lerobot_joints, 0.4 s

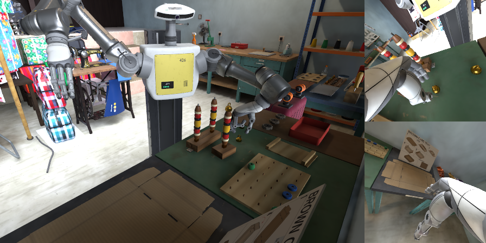R joints 29 147 -46 117 -33 33 162, 424 -473 1079, 0 0 -100, 100 0 0, 104, tips 9 -10 133, 25 112 135, 7 113 135, -11 113 131. L joints 52 51 -32 112 111 -96 -55, 526 168 861, 0 0 -100, 56 83 0, 37, tips 14 -24 134, 25 -78 135, 7 -77 135, -11 -43 72. Torso joints 586. Base. Camera 1205 -360 1305, -84 31 -44, 34 94 1
{"right_j1.pos": 29.4, "right_j2.pos": 146.8, "right_j3.pos": -46.2, "right_j4.pos": 117.3, "right_j5.pos": -32.8, "right_j6.pos": 33.5, "right_j7.pos": 162.4, "right_grip.pos": 100, "right_thumb_x.pos": 8.8, "right_thumb_y.pos": -10.0, "right_thumb_z.pos": 133.1, "right_index_x.pos": 24.9, "right_index_y.pos": 112.3, "right_index_z.pos": 134.9, "right_middle_x.pos": 6.5, "right_middle_y.pos": 112.7, "right_middle_z.pos": 135.3, "right_ring_x.pos": -11.4, "right_ring_y.pos": 113.1, "right_ring_z.pos": 131.3, "left_j1.pos": 51.6, "left_j2.pos": 50.5, "left_j3.pos": -32.4, "left_j4.pos": 111.6, "left_j5.pos": 110.9, "left_j6.pos": -95.9, "left_j7.pos": -55.2, "left_grip.pos": 36, "left_thumb_x.pos": 14.2, "left_thumb_y.pos": -24.1, "left_thumb_z.pos": 134.4, "left_index_x.pos": 25.4, "left_index_y.pos": -77.7, "left_index_z.pos": 135.5, "left_middle_x.pos": 7.1, "left_middle_y.pos": -77.4, "left_middle_z.pos": 135.1, "left_ring_x.pos": -10.9, "left_ring_y.pos": -43.5, "left_ring_z.pos": 71.7, "t1.pos": 585.6, "forward.pos": 0.0, "left.pos": 0.0, "turn_left.pos": 0.0}

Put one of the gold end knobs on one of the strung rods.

{"right_j1.pos": 29.4, "right_j2.pos": 146.8, "right_j3.pos": -46.2, "right_j4.pos": 117.3, "right_j5.pos": -32.8, "right_j6.pos": 33.5, "right_j7.pos": 162.4, "right_grip.pos": 100, "right_thumb_x.pos": 8.8, "right_thumb_y.pos": -9.9, "right_thumb_z.pos": 133.1, "right_index_x.pos": 24.9, "right_index_y.pos": 112.2, "right_index_z.pos": 134.9, "right_middle_x.pos": 6.5, "right_middle_y.pos": 112.7, "right_middle_z.pos": 135.4, "right_ring_x.pos": -11.4, "right_ring_y.pos": 113.0, "right_ring_z.pos": 131.4, "left_j1.pos": 48.0, "left_j2.pos": 50.4, "left_j3.pos": -33.7, "left_j4.pos": 112.5, "left_j5.pos": 107.7, "left_j6.pos": -94.0, "left_j7.pos": -57.0, "left_grip.pos": 35, "left_thumb_x.pos": 14.6, "left_thumb_y.pos": -24.0, "left_thumb_z.pos": 134.5, "left_index_x.pos": 25.4, "left_index_y.pos": -77.6, "left_index_z.pos": 135.9, "left_middle_x.pos": 7.1, "left_middle_y.pos": -76.7, "left_middle_z.pos": 135.3, "left_ring_x.pos": -10.9, "left_ring_y.pos": -43.9, "left_ring_z.pos": 70.9, "t1.pos": 585.6, "forward.pos": 0.1, "left.pos": 0.0, "turn_left.pos": 0.0}
